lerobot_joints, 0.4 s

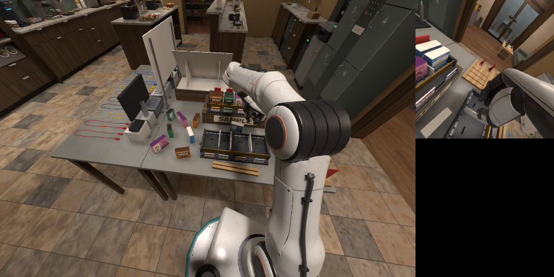R joints -32 28 81 -67 100 83, 632 198 178, 1 0 -100, 29 -96 0, 14, tips 21 48 176, 34 84 178, 9 84 178, -14 57 94, -30 55 85. Torso joints 447. Base. Camera 10 188 712, 58 26 -77, 41 -91 0
{"j1.pos": -32.0, "j2.pos": 28.0, "j3.pos": 81.0, "j4.pos": -66.8, "j5.pos": 100.0, "j6.pos": 82.6, "grip.pos": 11, "thumb_x.pos": 21.3, "thumb_y.pos": 48.4, "thumb_z.pos": 176.5, "index_x.pos": 34.0, "index_y.pos": 84.0, "index_z.pos": 178.2, "middle_x.pos": 9.2, "middle_y.pos": 84.1, "middle_z.pos": 178.2, "ring_x.pos": -14.1, "ring_y.pos": 56.9, "ring_z.pos": 93.8, "little_x.pos": -30.5, "little_y.pos": 55.5, "little_z.pos": 84.6, "t1.pos": 447.1, "forward.pos": 0.0, "left.pos": 0.0, "turn_left.pos": 0.0}

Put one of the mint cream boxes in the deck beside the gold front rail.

{"j1.pos": -31.9, "j2.pos": 27.7, "j3.pos": 81.2, "j4.pos": -66.8, "j5.pos": 100.2, "j6.pos": 82.4, "grip.pos": 11, "thumb_x.pos": 21.3, "thumb_y.pos": 48.3, "thumb_z.pos": 176.5, "index_x.pos": 34.0, "index_y.pos": 84.5, "index_z.pos": 178.3, "middle_x.pos": 9.2, "middle_y.pos": 83.7, "middle_z.pos": 178.2, "ring_x.pos": -14.2, "ring_y.pos": 57.0, "ring_z.pos": 93.4, "little_x.pos": -29.6, "little_y.pos": 55.6, "little_z.pos": 84.2, "t1.pos": 447.1, "forward.pos": 52.1, "left.pos": 47.4, "turn_left.pos": 0.1}
